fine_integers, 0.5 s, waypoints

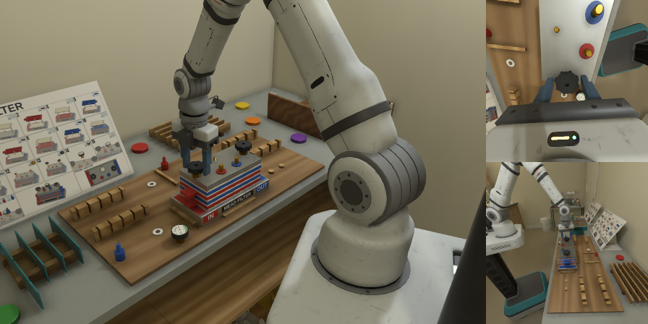R 494 -239 149, 0 0 -100, -98 21 0, 54. Base. Camera 55 580 703, 31 -81 -50, -93 -36 1
49358,-23937,14916,-19724,24430,-43,5407,0,0,0

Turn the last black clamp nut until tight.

49370,-23919,14963,-29222,11621,40,5406,6,0,0
